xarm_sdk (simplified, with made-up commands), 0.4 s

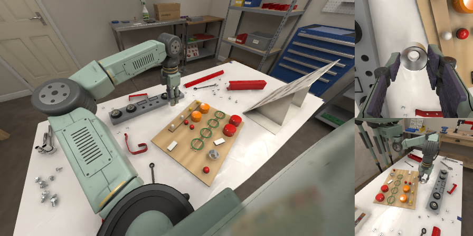R 666 -248 118, -1 0 -100, -100 -5 1, 41. Base. Head -29 48. Camera 225 -38 505, 59 -32 -74, -48 -88 0
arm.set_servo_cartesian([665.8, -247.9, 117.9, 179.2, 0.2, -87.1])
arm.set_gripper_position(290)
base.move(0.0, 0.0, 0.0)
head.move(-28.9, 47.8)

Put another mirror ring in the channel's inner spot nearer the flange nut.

arm.set_servo_cartesian([760.7, -263.1, 116.4, 179.9, 0.1, -87.1])
arm.set_gripper_position(225)
head.move(-28.8, 47.7)
